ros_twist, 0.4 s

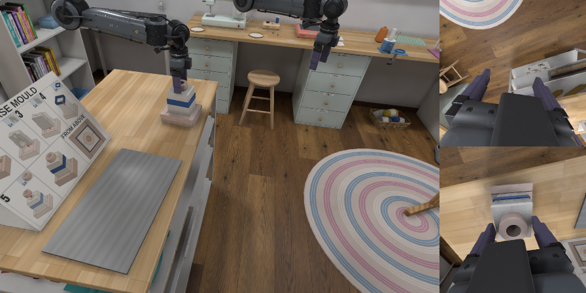R 183 -113 996, 1 0 -100, 50 -87 0, 79. L 577 290 1091, 0 0 -100, 0 -100 0, 94. Base. Camera 902 -793 1526, -45 61 -66, 78 63 5

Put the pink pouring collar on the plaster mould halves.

right_twist: {linear: {x: -0.002, y: -0.002, z: 0.008}, angular: {x: 0.00, y: 0.00, z: 0.00}}
right_gripper: {position: 0.080}
left_twist: {linear: {x: 0.000, y: 0.000, z: 0.000}, angular: {x: 0.00, y: 0.00, z: 0.00}}
left_gripper: {position: 0.094}
cmd_vel: {linear: {x: 0.000, y: 0.000}, angular: {z: 0.000}}
